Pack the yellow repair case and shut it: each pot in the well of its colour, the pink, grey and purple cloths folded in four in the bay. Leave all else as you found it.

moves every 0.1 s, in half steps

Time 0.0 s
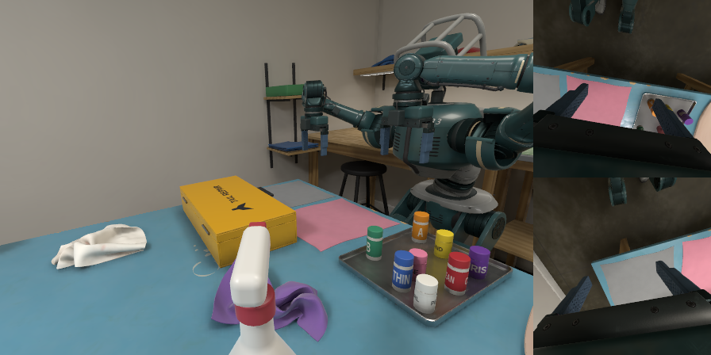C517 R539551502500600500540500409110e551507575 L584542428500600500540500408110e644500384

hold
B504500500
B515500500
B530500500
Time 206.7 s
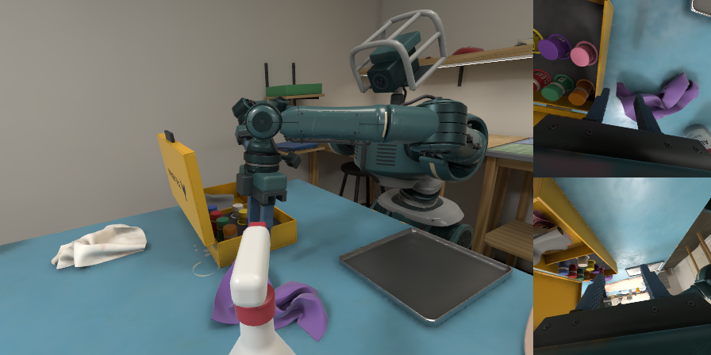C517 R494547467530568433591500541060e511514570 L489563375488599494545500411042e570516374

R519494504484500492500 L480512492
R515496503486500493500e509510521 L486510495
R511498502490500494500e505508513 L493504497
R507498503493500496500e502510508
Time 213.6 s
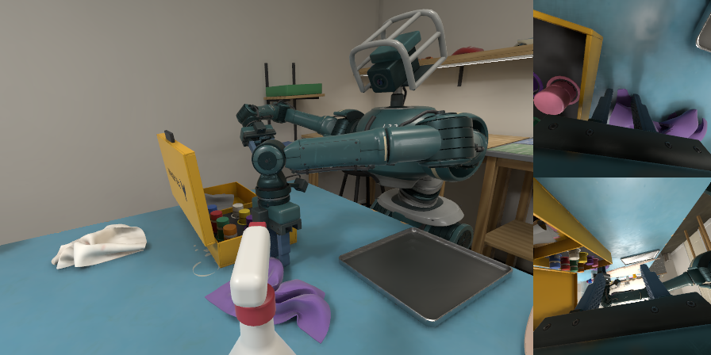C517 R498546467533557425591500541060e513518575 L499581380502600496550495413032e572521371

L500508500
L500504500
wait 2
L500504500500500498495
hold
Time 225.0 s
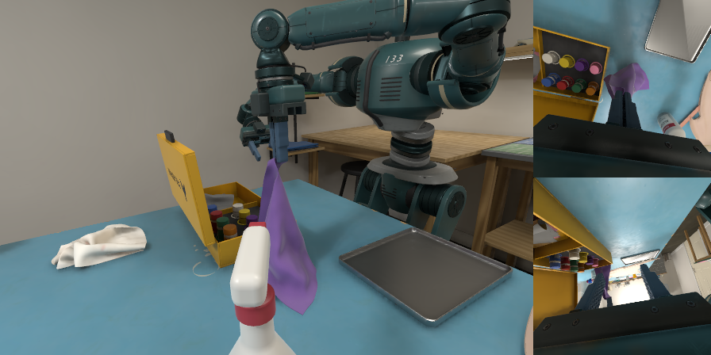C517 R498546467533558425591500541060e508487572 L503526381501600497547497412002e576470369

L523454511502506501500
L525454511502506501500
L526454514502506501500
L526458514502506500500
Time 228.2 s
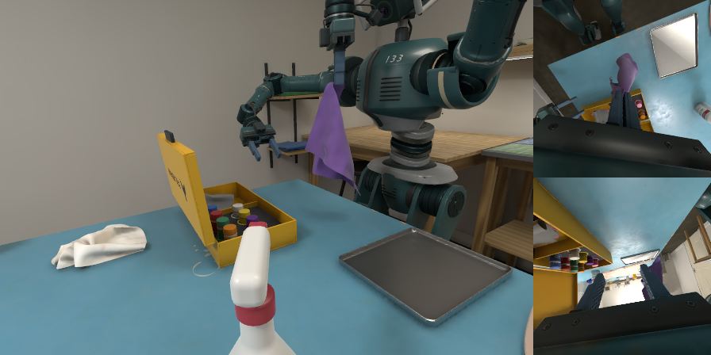C517 R498546467533558425591500541060e508487572 L542495429501600500490500400002e589450370

hold
hold
hold
hold
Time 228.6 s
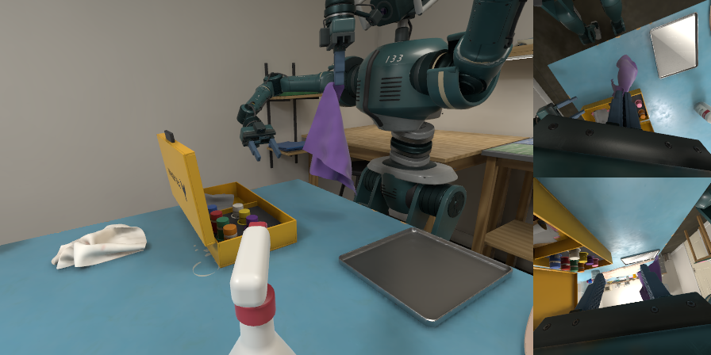C517 R498546467533558425591500541060e508487572 L542495428501600500490500400002e589450370

hold
hold
hold
hold
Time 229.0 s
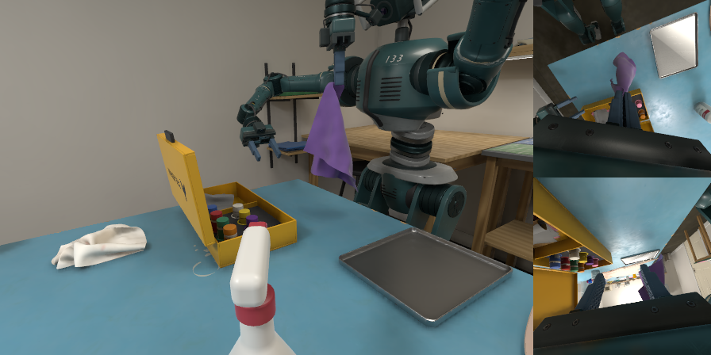C517 R498546467533558425591500541060e508487572 L542495428501600500490500400002e589450370

hold
hold
hold
hold
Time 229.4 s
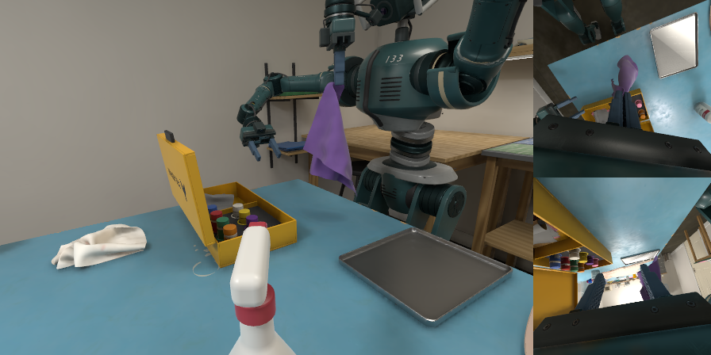C517 R498546467533558425591500541060e508487572 L542495428501600500490500400002e589450370

hold
hold
hold
hold
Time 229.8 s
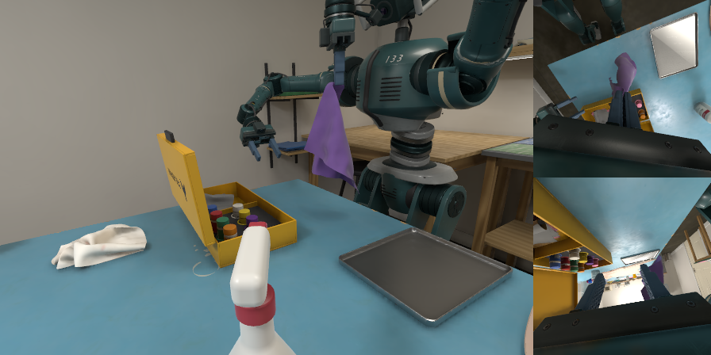C517 R498546467533558425591500541060e508487572 L542495428501600500490500400002e589450370

hold
hold
hold
hold
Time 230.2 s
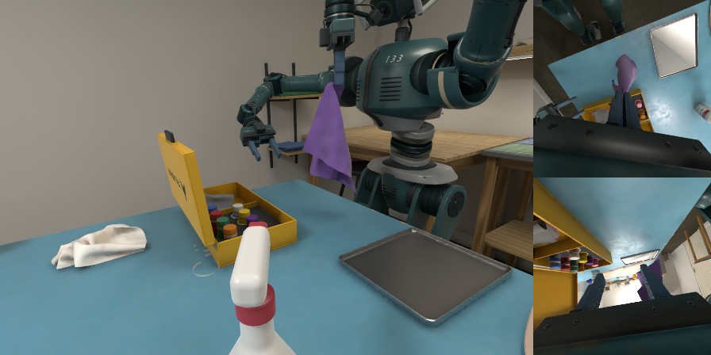C517 R498546467533558425591500541060e508487572 L542495428501600500490500400002e589450370

hold
hold
hold
hold
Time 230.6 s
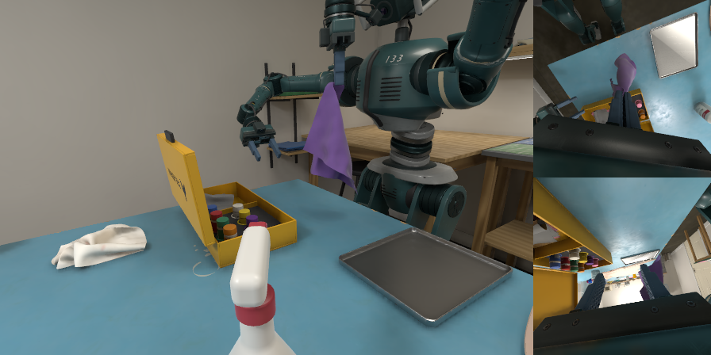C517 R498546467533558425591500541060e508487572 L542495428501600500490500400002e589450370

hold
hold
hold
hold
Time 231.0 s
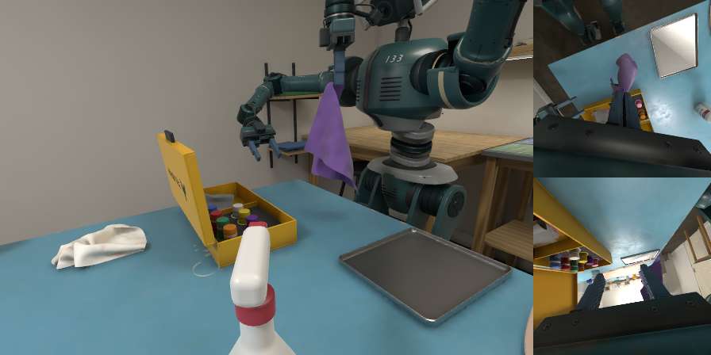C517 R498546467533558425591500541060e508487572 L542495428501600500490500400002e589450370

hold
hold
hold
hold
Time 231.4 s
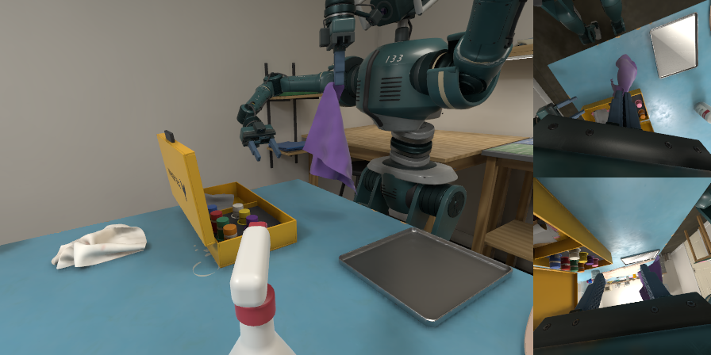C517 R498546467533558425591500541060e508487572 L542495428501600500490500400002e589450370

hold
hold
hold
hold
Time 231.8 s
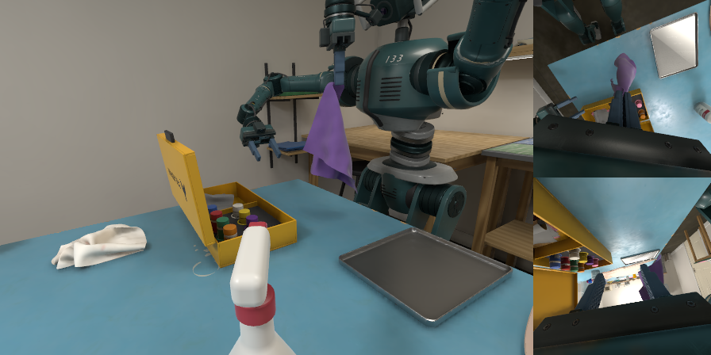C517 R498546467533558425591500541060e508487572 L542495428501600500490500400002e589450370

hold
hold
hold
hold
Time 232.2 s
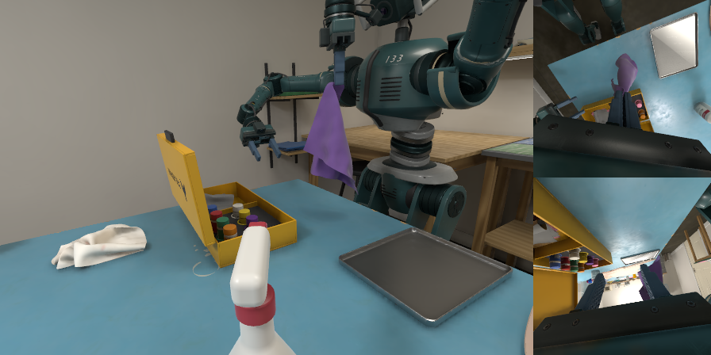C517 R498546467533558425591500541060e508487572 L542495428501600500490500400002e589450370

hold
hold
hold
hold
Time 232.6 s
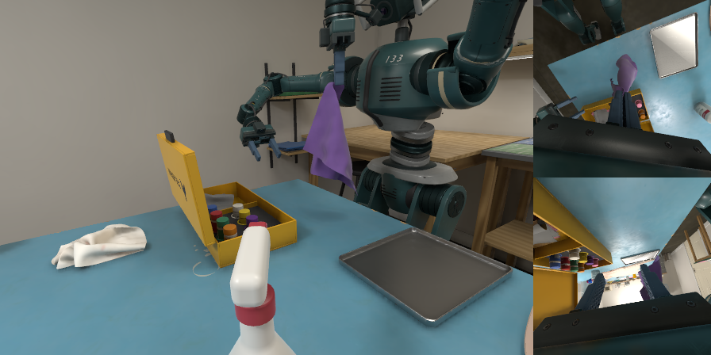C517 R498546467533558425591500541060e508487572 L542495428501600500490500400002e589450370

hold
hold
hold
hold
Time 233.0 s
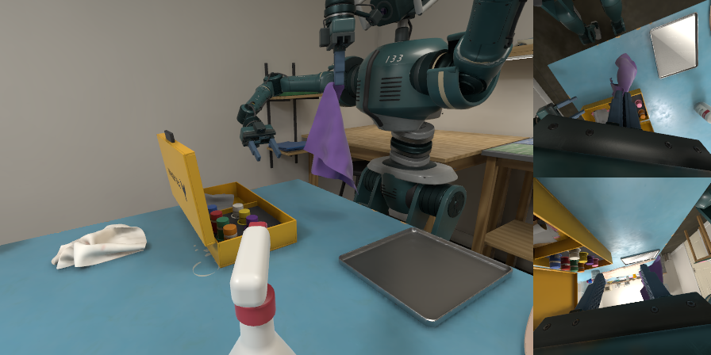C517 R498546467533558425591500541060e508487572 L542495428501600500490500400002e589450370

hold
hold
hold
hold
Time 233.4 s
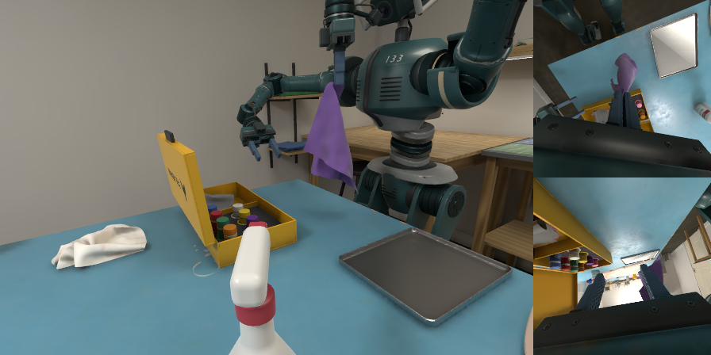C517 R498546467533558425591500541060e508487572 L542495428501600500490500400002e589450370

hold
hold
hold
hold
R504492493498496499465
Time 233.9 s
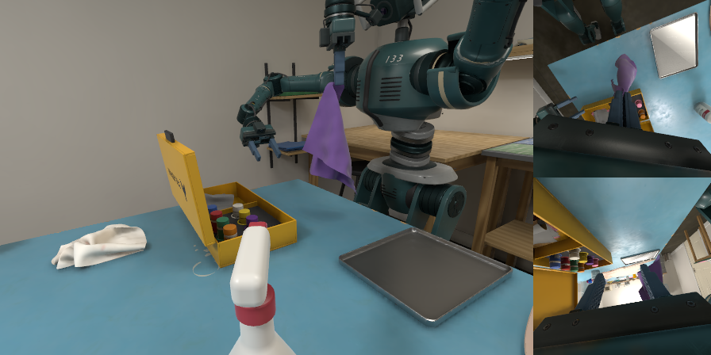C517 R498546467533558425591500541060e508487572 L542495428501600500490500400002e589450370

R508484482493492497500
R515474470491488496500
R520466462488484494500
R521464460486482495500
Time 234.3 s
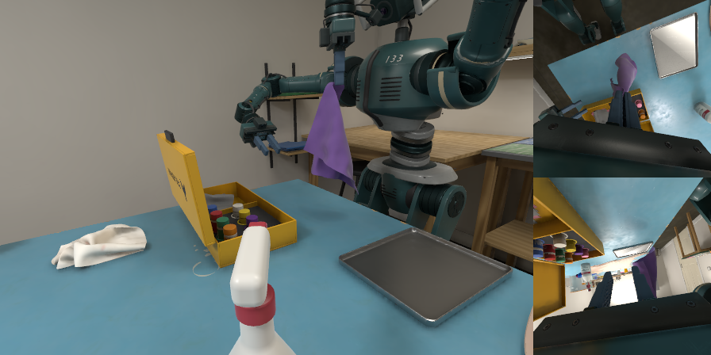C517 R501540460543551425587500550028e505488568 L542495428500600500490500400002e589450370

R521464460486482495500
R521462458486482495500
R519462459486482493500
R519462461486482493500
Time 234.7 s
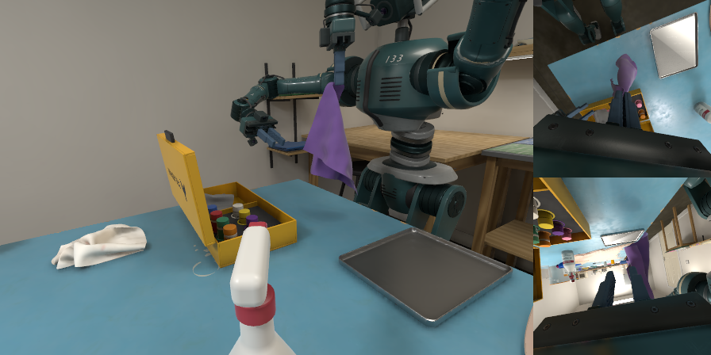C517 R505532453553542427580502560025e502490560 L542495428500600500490500400002e589450370

R521464460486482495500
R523472460488484494500
R528482461491486496500
R530494462493492497500
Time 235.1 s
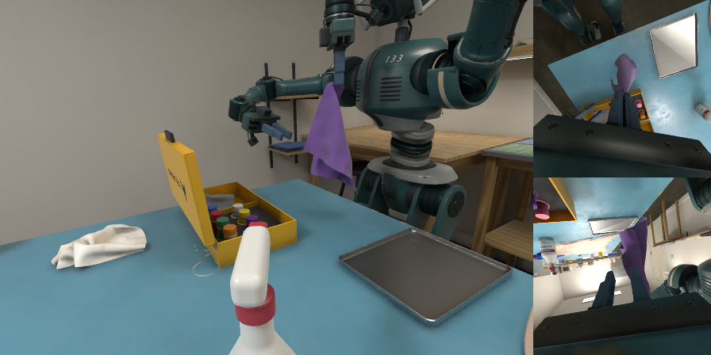C517 R511526443564534431572505569025e499492551 L542495428501600500490500400002e589450370

R531506464
R528512469
R523510476
R515508484
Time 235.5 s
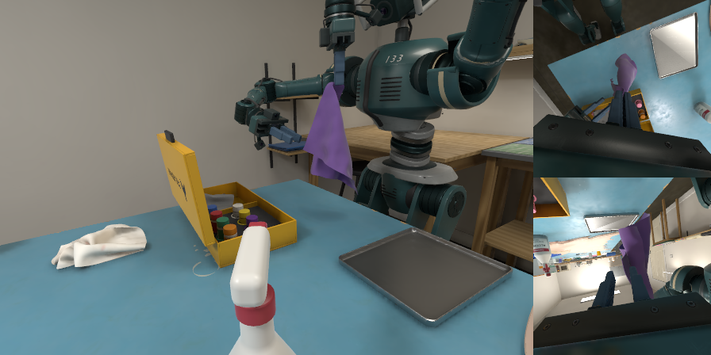C517 R516528437564533431572506570025e498494546 L542495428501600500490500400002e589450370

R508504492
hold
R500500500
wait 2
R503504495
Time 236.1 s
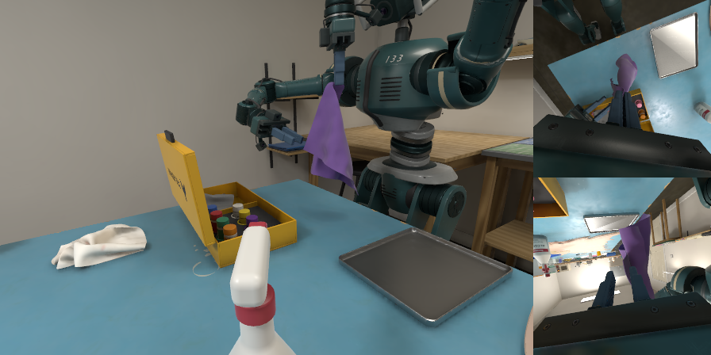C517 R517529436564533431572506569025e498494545 L542495428501600500490500400002e589450370

R506508490
R509510488
R511510487
R511510487
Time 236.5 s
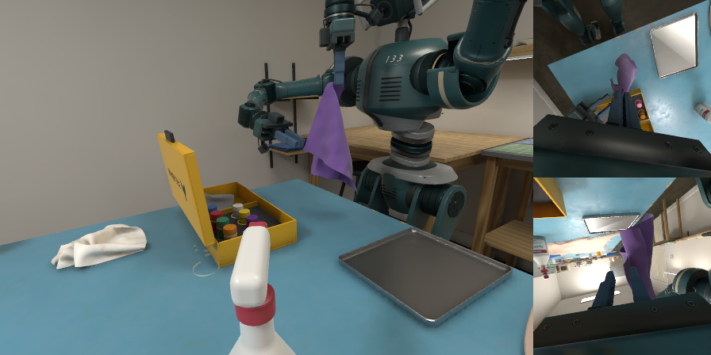C517 R519531433564533431572506569025e498495543 L542495428501600500490500400002e589450370

R511510487
R511508487
R511506487
R511506487
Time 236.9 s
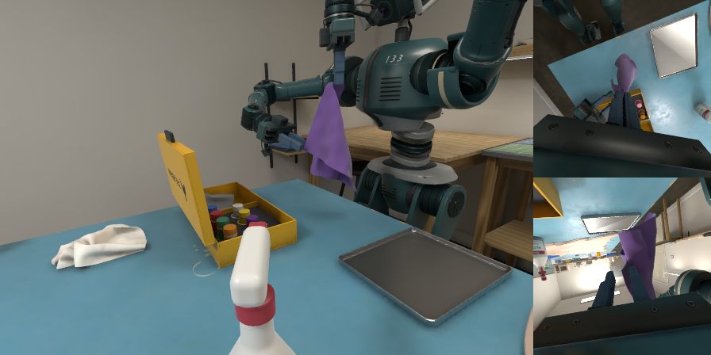C517 R521532430564533431572506569025e497496541 L542495428501600500490500400002e589450370

R511506487
R510506489
R507504494
R503502497
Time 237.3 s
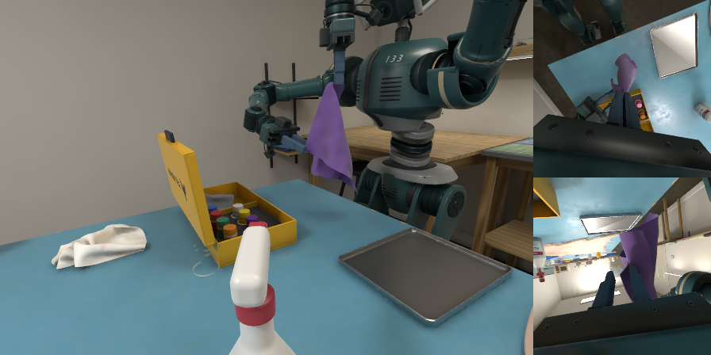C517 R523533429564533431572506569025e497497539 L542495428501600500490500400002e589450370

hold
hold
hold
R502500501500500500475
R504500501
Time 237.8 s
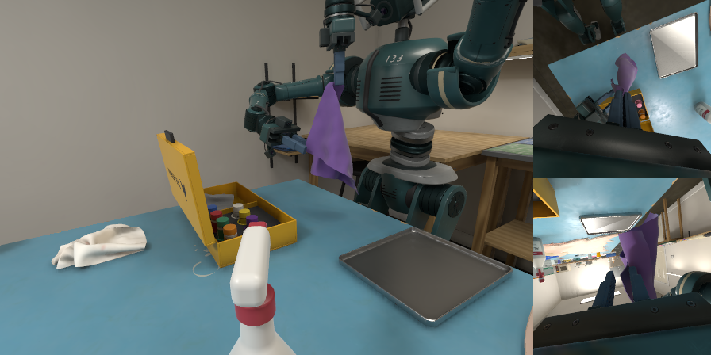C517 R523533429564533431572506569020e497497539 L542495428501600500490500400002e589450370

R507500503
R507502503
hold
hold
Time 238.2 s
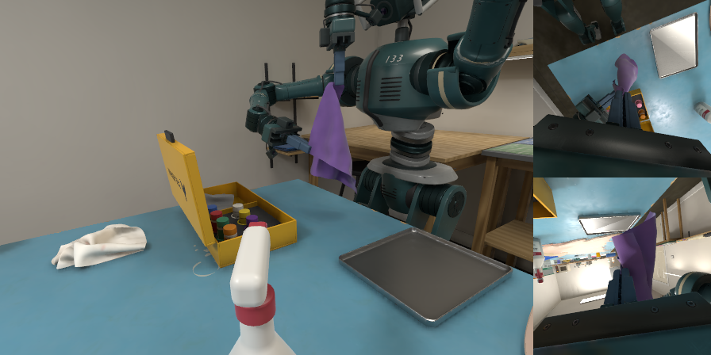C517 R524534429564533431572506569002e497497539 L542495428501600500490500400002e589450370

hold
hold
hold
hold
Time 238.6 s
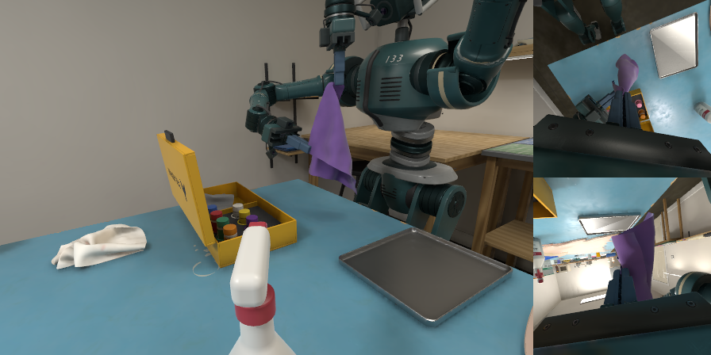C517 R524534429564533431572506569002e497497539 L542495428501600500490500400002e589450370

hold
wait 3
R498500500500498502500 L499502502
R494500501501496506500 L499502504500498502500
R490500502502492510500 L500504508500496500500
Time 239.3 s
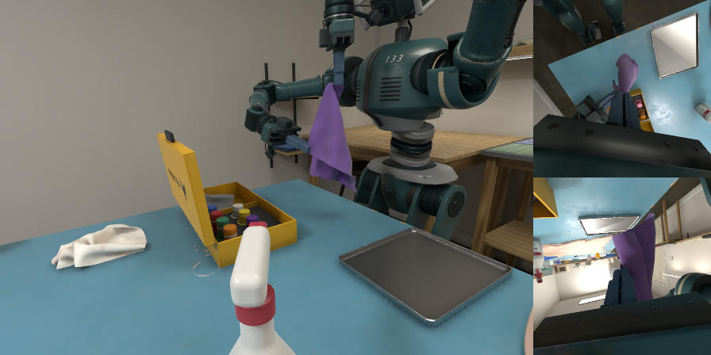C517 R524534429565534432571507570002e497496539 L542495429500600500491500400002e589450371

R490500502503490512500 L500504508500496500500
R486500501503488514500 L500508510500494500500
R484500502504486516500 L501508512500492500500
R482498502505486519500 L499508515500492500500
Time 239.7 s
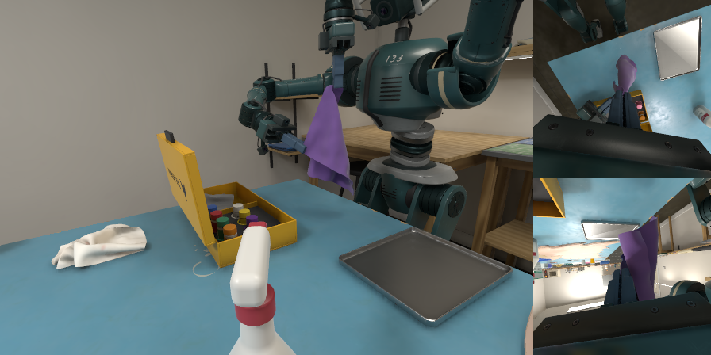C517 R521534429567542439563511577002e497493535 L542496431500600500495500400002e588450372

R480498503503484522500 L500510516500492500500
R480496501503482520500 L500512516500492500500
R478494501505484519500e502470473 L500510516500490500500
R480494501505484521500e503464470 L500510516500490500500
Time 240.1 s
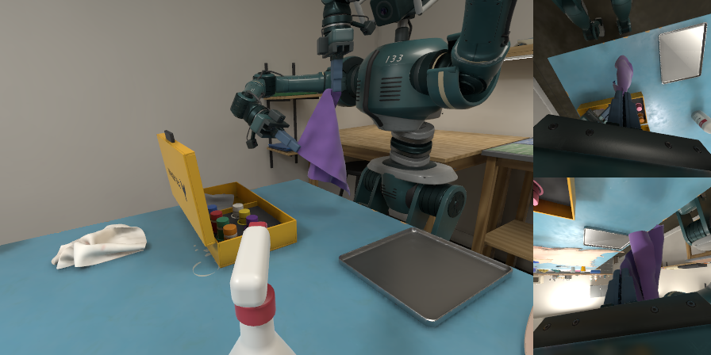C517 R516533430566554448551518584002e497487530 L542499435500600499502499400002e586449373

R480492501505484521500 L500510516500492500500
R480492501505482521500 L500510516500492500500
R480490501503482520500 L500510516500490502500
R482490500503482520500 L500510516500490502500
